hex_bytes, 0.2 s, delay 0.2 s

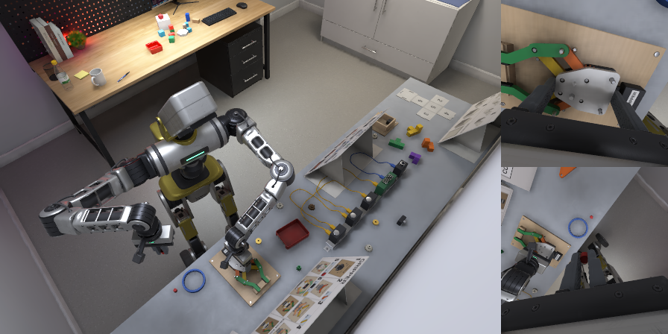R -325 955 440, 0 100 0, -100 0 -4, 12. L -102 1263 527, 0 100 -1, -69 0 72, 87. Base. Camera 1303, -4 78 63, 100 5 0

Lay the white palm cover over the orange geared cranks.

800800800800800800FFF800800800800800800133800800800
